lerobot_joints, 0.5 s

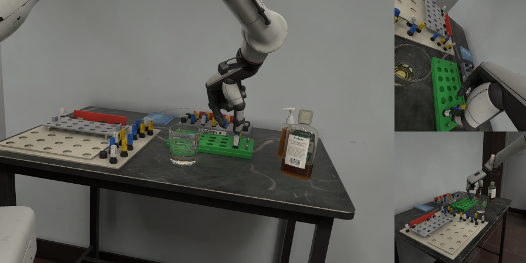R joints 52 46 70 31 55 -123, 620 -521 838, 13 -27 -96, 92 40 1, 22, tips 22 35 177, 22 96 178, 9 61 103, -14 58 91, -30 56 82. Torso joints 428. Base. Camera -288 -203 1078, 93 -24 -27, -22 -97 9
{"j1.pos": 51.8, "j2.pos": 45.7, "j3.pos": 70.3, "j4.pos": 31.5, "j5.pos": 55.5, "j6.pos": -123.3, "grip.pos": 16, "thumb_x.pos": 21.6, "thumb_y.pos": 35.0, "thumb_z.pos": 176.8, "index_x.pos": 21.9, "index_y.pos": 95.6, "index_z.pos": 178.0, "middle_x.pos": 9.0, "middle_y.pos": 61.4, "middle_z.pos": 102.7, "ring_x.pos": -13.8, "ring_y.pos": 58.0, "ring_z.pos": 90.6, "little_x.pos": -30.4, "little_y.pos": 55.8, "little_z.pos": 82.2, "t1.pos": 428.5, "forward.pos": 0.0, "left.pos": 0.0, "turn_left.pos": 0.0}

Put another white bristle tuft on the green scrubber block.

{"j1.pos": 41.7, "j2.pos": 40.1, "j3.pos": 78.9, "j4.pos": 34.6, "j5.pos": 45.1, "j6.pos": -113.8, "grip.pos": 15, "thumb_x.pos": 21.6, "thumb_y.pos": 36.7, "thumb_z.pos": 176.8, "index_x.pos": 21.5, "index_y.pos": 96.7, "index_z.pos": 178.0, "middle_x.pos": 9.0, "middle_y.pos": 61.7, "middle_z.pos": 105.8, "ring_x.pos": -13.8, "ring_y.pos": 57.0, "ring_z.pos": 94.0, "little_x.pos": -30.5, "little_y.pos": 56.0, "little_z.pos": 84.1, "t1.pos": 428.4, "forward.pos": 0.0, "left.pos": 0.0, "turn_left.pos": 0.0}
